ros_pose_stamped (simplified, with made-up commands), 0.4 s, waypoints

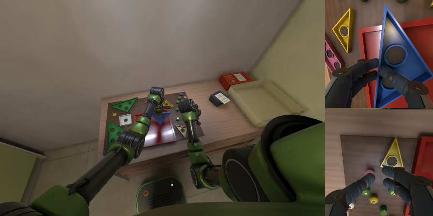R 457 -320 132, -1 0 -100, -9 100 0, 12, tips 0 -15 145, 12 14 147, -12 14 147. L 610 -132 110, 31 -14 -94, -92 22 -34, 0, tips 0 7 144, 12 -7 146, -12 -7 146. Base. Camera 106 -20 868, 58 -15 -80, -25 -97 0
right_pose: {position: {x: 0.4569, y: -0.3203, z: 0.1318}, orientation: {x: 0.043, y: -0.999, z: 0.000, w: 0.003}}
right_gripper: {position: 0.0116}
right_thumb: {thumb_x: 0.0000, thumb_y: -0.0149, thumb_z: 0.1455}
right_index: {index_x: 0.0115, index_y: 0.0137, index_z: 0.1465}
right_middle: {middle_x: -0.0115, middle_y: 0.0137, middle_z: 0.1465}
left_pose: {position: {x: 0.6098, y: -0.1322, z: 0.1104}, orientation: {x: -0.606, y: 0.776, z: -0.154, w: 0.082}}
left_gripper: {position: 0.0000}
left_thumb: {thumb_x: 0.0000, thumb_y: 0.0070, thumb_z: 0.1439}
left_index: {index_x: 0.0115, index_y: -0.0069, index_z: 0.1459}
left_middle: {middle_x: -0.0115, middle_y: -0.0071, middle_z: 0.1458}
base: {forward: 0.0000, left: 0.0000, turn_left: 0.000}

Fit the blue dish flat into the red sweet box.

right_pose: {position: {x: 0.4572, y: -0.3196, z: 0.1312}, orientation: {x: 0.043, y: -0.999, z: 0.000, w: 0.002}}
right_gripper: {position: 0.0121}
right_thumb: {thumb_x: 0.0000, thumb_y: -0.0155, thumb_z: 0.1451}
right_index: {index_x: 0.0115, index_y: 0.0150, index_z: 0.1461}
right_middle: {middle_x: -0.0115, middle_y: 0.0150, middle_z: 0.1461}
left_pose: {position: {x: 0.5389, y: -0.1374, z: 0.1145}, orientation: {x: -0.821, y: 0.564, z: -0.087, w: 0.023}}
left_thumb: {thumb_x: 0.0000, thumb_y: -0.0161, thumb_z: 0.1299}
left_index: {index_x: 0.0115, index_y: 0.0131, index_z: 0.1349}
left_middle: {middle_x: -0.0115, middle_y: 0.0132, middle_z: 0.1349}
base: {forward: -0.0001, left: 0.0001, turn_left: 0.000}
